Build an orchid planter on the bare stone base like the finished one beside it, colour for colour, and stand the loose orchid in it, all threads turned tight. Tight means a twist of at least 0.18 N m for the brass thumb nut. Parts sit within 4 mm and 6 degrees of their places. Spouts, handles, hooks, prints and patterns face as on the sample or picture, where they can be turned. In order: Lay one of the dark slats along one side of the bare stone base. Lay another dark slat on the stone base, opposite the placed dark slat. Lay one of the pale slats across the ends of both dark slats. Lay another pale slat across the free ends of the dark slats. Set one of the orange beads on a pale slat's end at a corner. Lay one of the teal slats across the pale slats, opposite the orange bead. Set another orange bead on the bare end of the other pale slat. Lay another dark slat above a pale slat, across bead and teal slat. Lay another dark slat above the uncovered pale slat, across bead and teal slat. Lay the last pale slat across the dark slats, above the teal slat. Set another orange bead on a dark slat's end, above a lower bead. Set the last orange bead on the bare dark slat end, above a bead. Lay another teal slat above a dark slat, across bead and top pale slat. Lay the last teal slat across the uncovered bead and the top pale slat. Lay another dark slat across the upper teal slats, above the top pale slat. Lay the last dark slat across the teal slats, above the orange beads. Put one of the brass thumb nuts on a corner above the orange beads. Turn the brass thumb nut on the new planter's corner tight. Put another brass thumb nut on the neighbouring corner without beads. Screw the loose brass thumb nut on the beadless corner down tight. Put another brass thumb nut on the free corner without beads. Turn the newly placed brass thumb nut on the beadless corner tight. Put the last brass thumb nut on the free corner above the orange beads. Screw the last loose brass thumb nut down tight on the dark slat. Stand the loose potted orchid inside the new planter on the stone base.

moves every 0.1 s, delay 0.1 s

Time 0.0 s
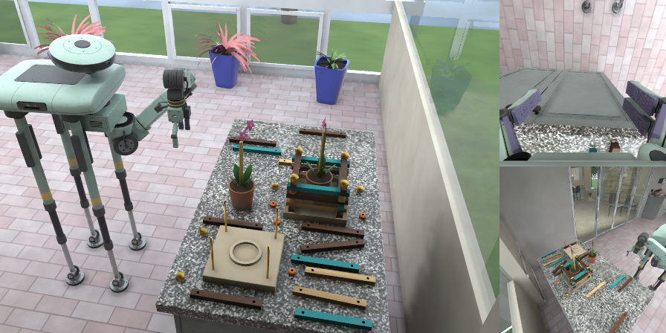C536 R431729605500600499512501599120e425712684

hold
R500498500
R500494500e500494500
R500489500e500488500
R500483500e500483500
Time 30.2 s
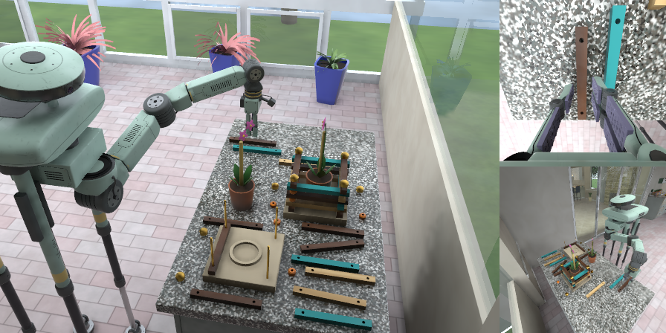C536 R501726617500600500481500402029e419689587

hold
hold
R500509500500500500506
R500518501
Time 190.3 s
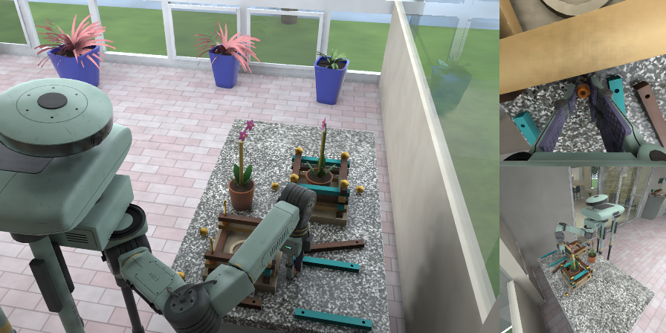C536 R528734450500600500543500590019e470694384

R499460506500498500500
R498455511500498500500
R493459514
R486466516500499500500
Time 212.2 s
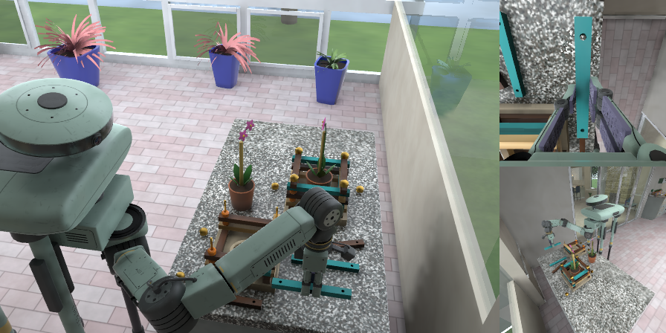C536 R534713419501600499482500402019e459684380

R454478516
R454480518
R454483520
R457487521
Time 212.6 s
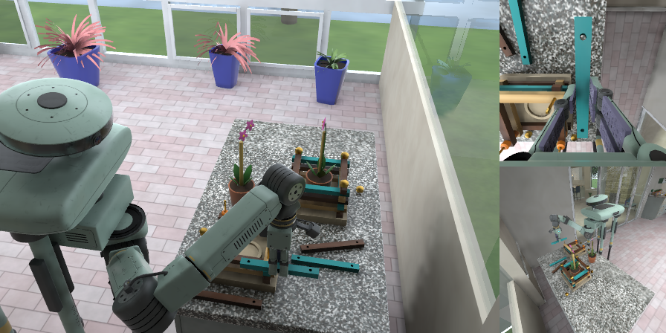C536 R514703427501600499482500402019e448679377

R462491521
R469494519
R478496514
R487498509
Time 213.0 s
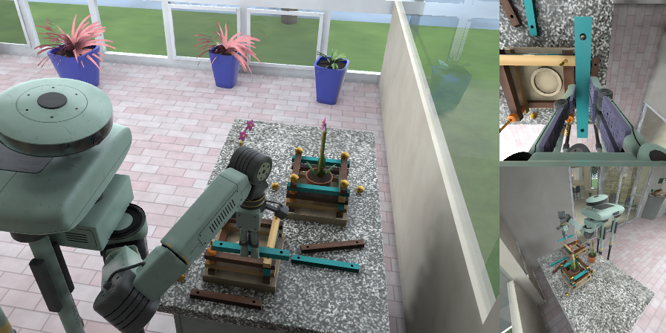C536 R498699436501600499482499402019e441674377

R494499504
hold
hold
R500500500
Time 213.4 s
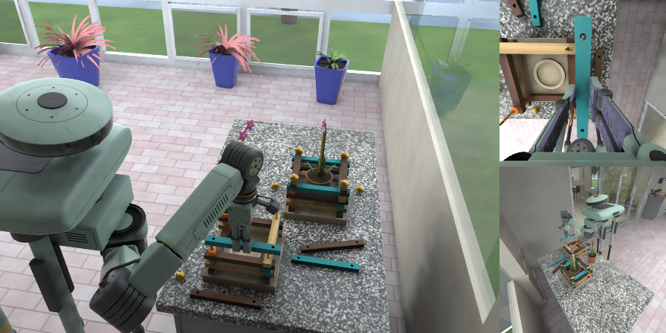C536 R495698439500600500482500402019e440673377

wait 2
R497500508
R494501516
R493501517
R495502511
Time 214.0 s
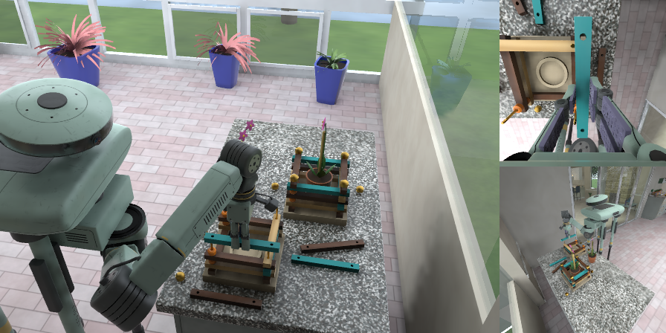C536 R493698442500600500481500402019e440672378

R498504505
R499506502
R500507501
R500507500
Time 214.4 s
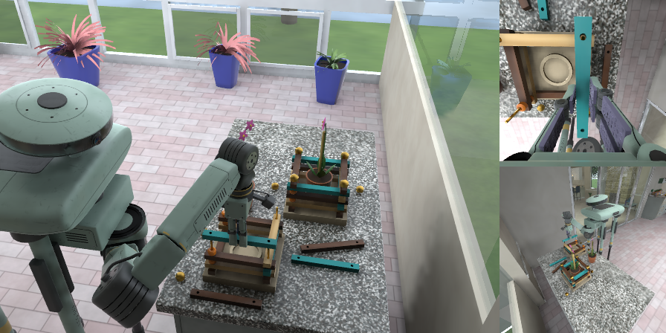C536 R492699445500600500482500402019e441672379

R500506500
R500505500
R500503500
R500502500
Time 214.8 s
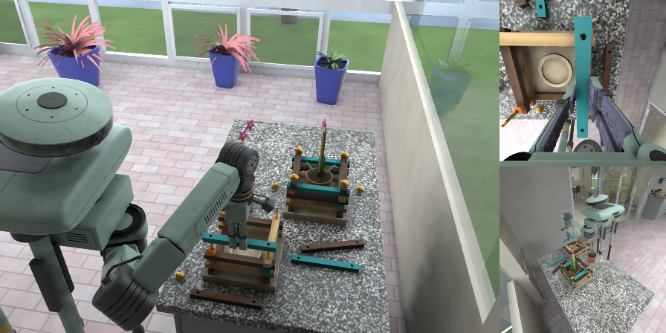C536 R492703445500600500482500402019e441673378

hold
R500501500
hold
hold
R500512500
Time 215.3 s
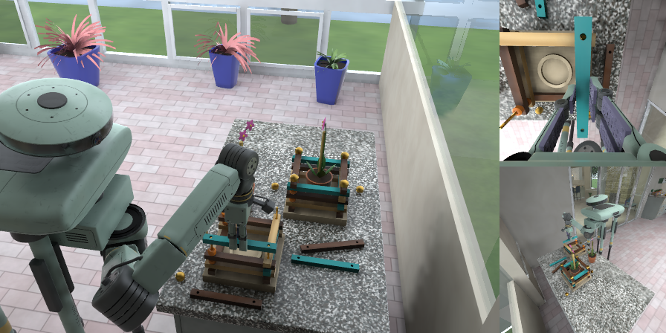C536 R492703445500600500482500402019e441673378

R500523500e502512494
R500520499
R500509500
hold
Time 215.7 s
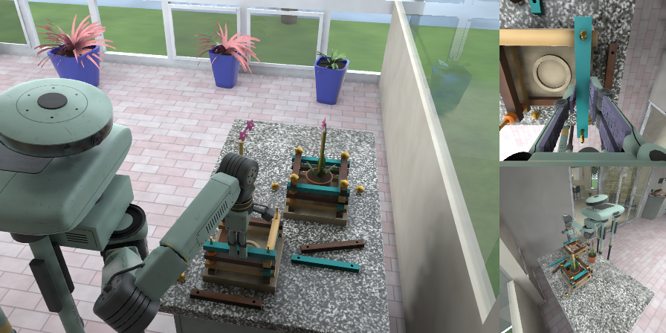C536 R492710445500600500482500402019e441676376

R500501500
hold
hold
R500500500500500500516
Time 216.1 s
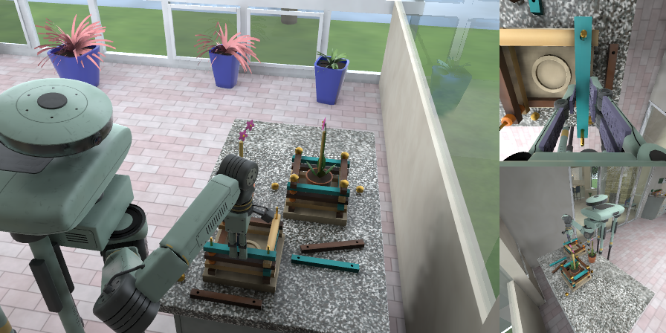C536 R492711445500600500482500402019e441677376

hold
hold
hold
hold
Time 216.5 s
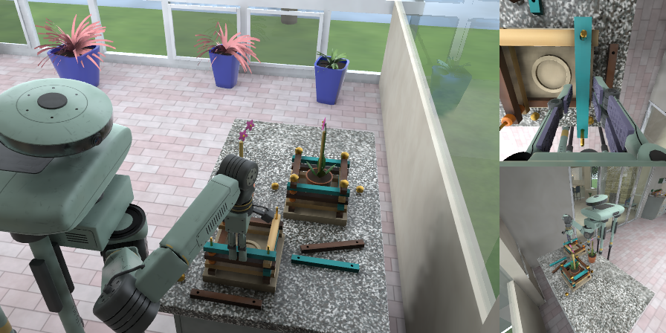C536 R492711445500600500482500402032e441677376

hold
R500499500
R500492500
R501484500
R505478502
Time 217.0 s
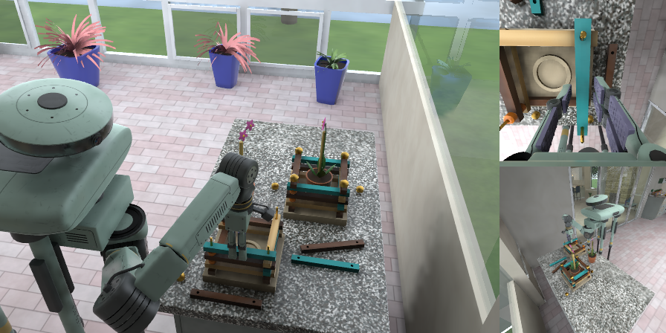C536 R492709445500600500482500402035e441676376

R511476505
R520481509
R530488512
R541497515
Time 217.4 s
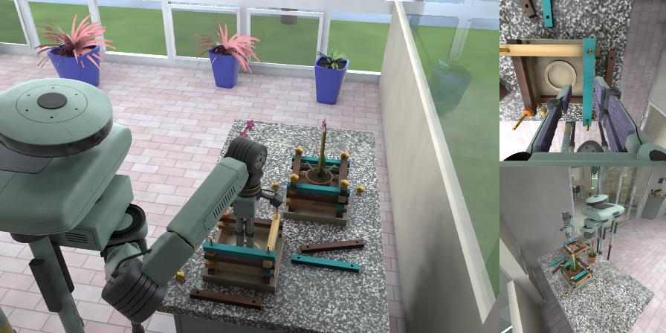C536 R497700447500600500482500402035e445671381

R548505517e541505521
R550513516e546517519
R549521514e540517518
R547527511e532515517
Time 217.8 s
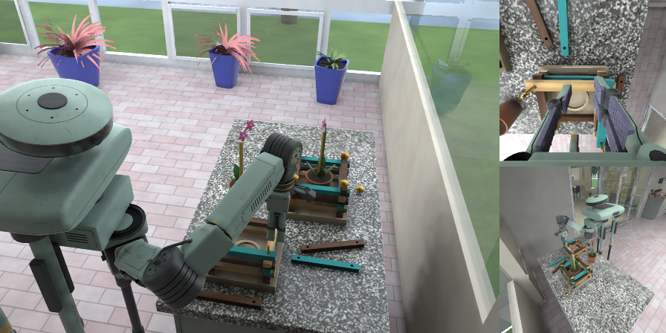C536 R519702454499600500482500402035e462672389

R545530509
R545533508
R543534507
R538531506
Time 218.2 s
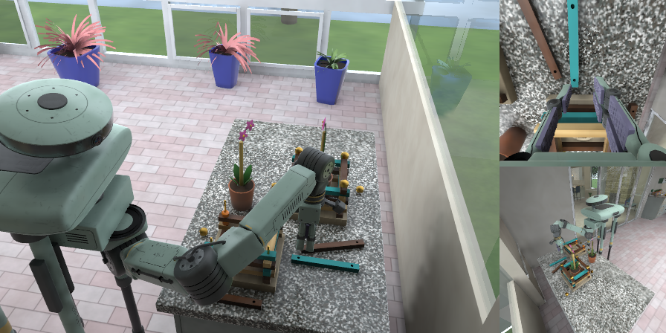C536 R539715457499600500482500402035e475679396

R531527505
R523520504
R515513503
R507506501500501499500
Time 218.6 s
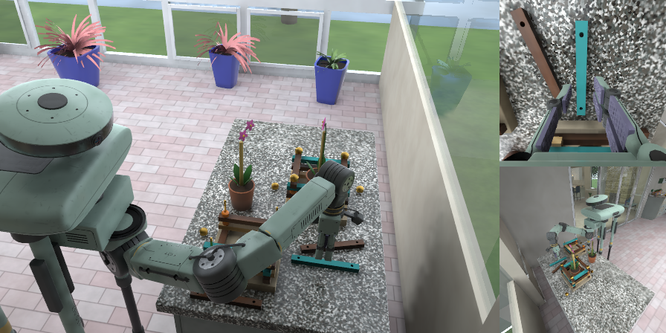C536 R550725459499600500482500402035e483684402

hold
hold
hold
R500510500
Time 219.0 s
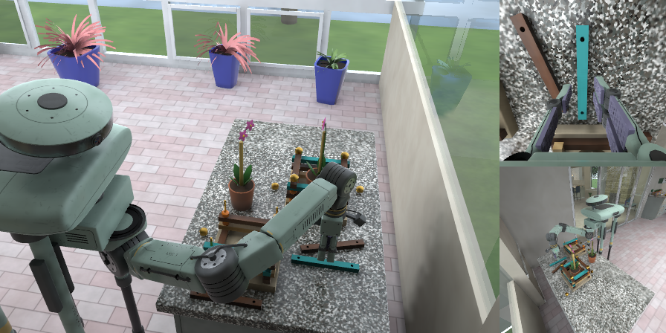C536 R552726459500600500481500402035e484685403

R500519500
R501523500
R501520500
R500516501
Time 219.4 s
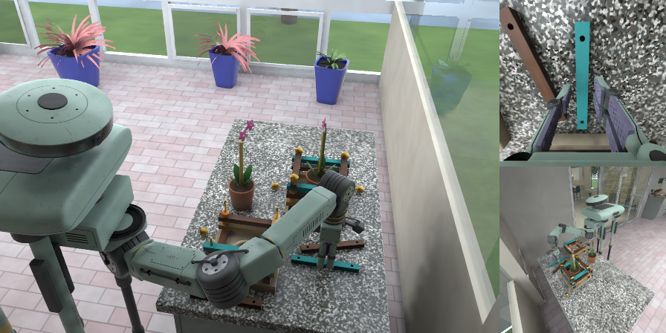C536 R552734459500600500481500402035e484688401

R500510500
R500505500
hold
hold
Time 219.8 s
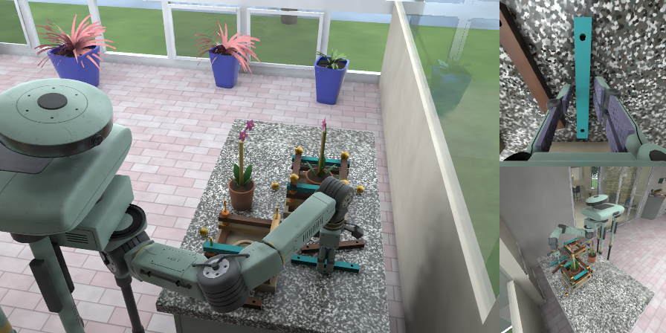C536 R552738459500600500481500402035e485690400

hold
R500500500500500500465
hold
hold
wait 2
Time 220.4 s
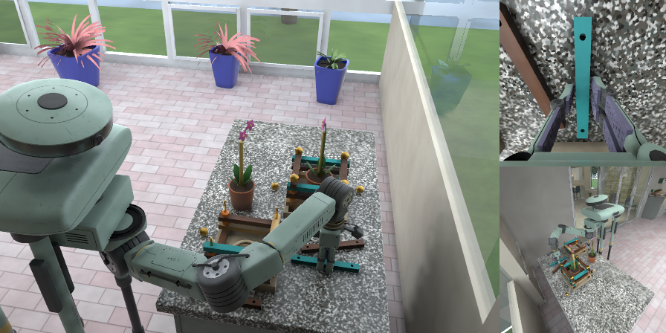C536 R552738459500600500481500402027e485690400

hold
hold
hold
R500495500
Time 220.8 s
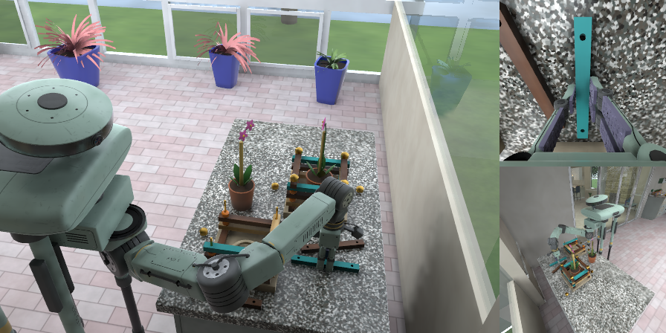C536 R552738459500600500481500402019e485690400

R500487500
R499476500
R499466501
R498457502
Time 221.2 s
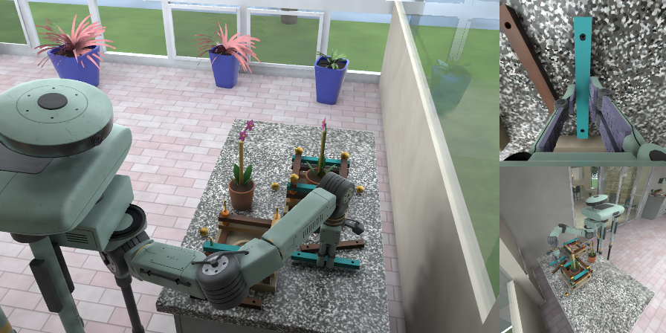C536 R552734459500600500481500402019e484688401

R496450504
R491452506
R486460507
R477468509
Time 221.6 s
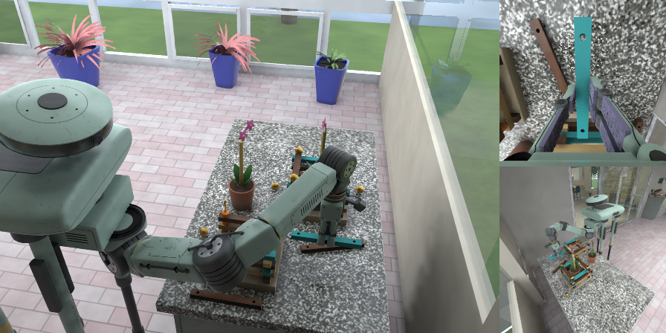C536 R551715460500600500481500402019e483679406

R467477510
R458483511
R452488512e484491486
R449492513e485493486
